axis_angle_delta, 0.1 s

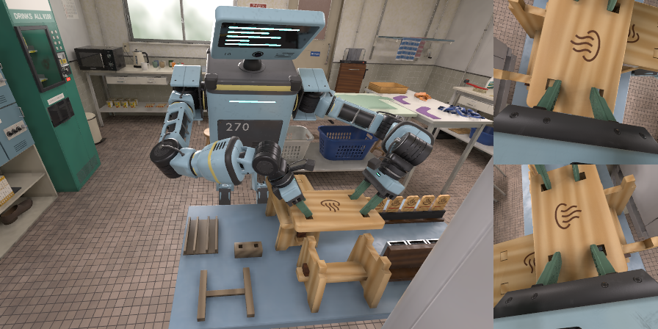R 482 130 208, 0 61 -79, 100 0 0, 54. L 483 304 209, 0 -44 -90, -100 1 0, 54. Base. Camera 1018 -111 676, -85 10 -51, 9 100 4

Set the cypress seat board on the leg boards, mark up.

right position: 0.4 -0.1 0.0; rotation: 0.36 -0.16 0.92 0.8; gripper: 4.5
left position: 0.6 0.2 -0.1; rotation: -0.03 0.05 1.00 0.6; gripper: 4.5
base: 0.0 0.0 0.0
